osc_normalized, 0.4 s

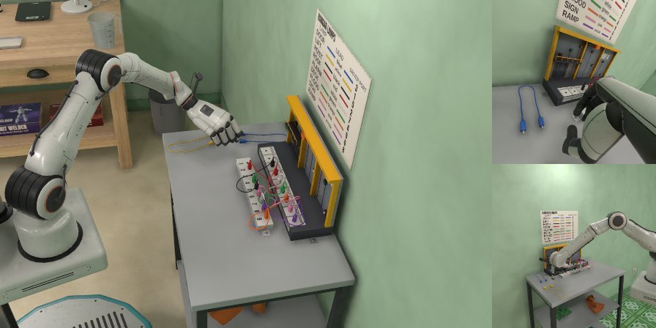R 734 268 857, 37 -6 -93, 42 -88 22, 11, tips 24 44 154, 25 90 157, 9 62 105, -14 58 93, -31 56 85. Base. Camera 66 -1074 2033, 37 66 -65, 89 -45 4

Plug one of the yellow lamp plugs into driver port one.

[-0.232, 0.250, -0.057, 0.264, -0.130, -0.257, 0.84, 0.000, 0.000, 0.000, 0.000, 0.000, 0.000, 0.000, 0.000, 0.000, 0.000, 0.000, 0.000, 0.000, 0.000, 0.000, 0.000, 0.000, 0.000]
